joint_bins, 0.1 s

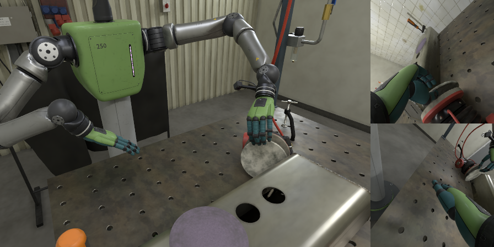R joints 15 49 -24 131 -107 84 151, 346 -173 77, -2 -8 -100, 17 98 -9, 29, tips 56 104 74, 26 142 99, 4 153 102, -18 145 97, -40 123 85. L joints 106 45 -130 80 -27 30 99, 651 224 144, 26 -6 -96, -32 94 -15, 15, tips 14 -31 124, 21 -61 125, 4 -60 125, -12 -61 122, -28 -63 109. Camera 1013 -330 544, -71 52 -47, 60 80 -2

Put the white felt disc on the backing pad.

128 128 128 128 128 128 128 77 128 128 128 128 128 128 128 128 128 128 128 128 128 128 128 133 129 126 131 127 129 131 49 128 128 128 128 128 128 128 128 128 128 128 128 128 128 128
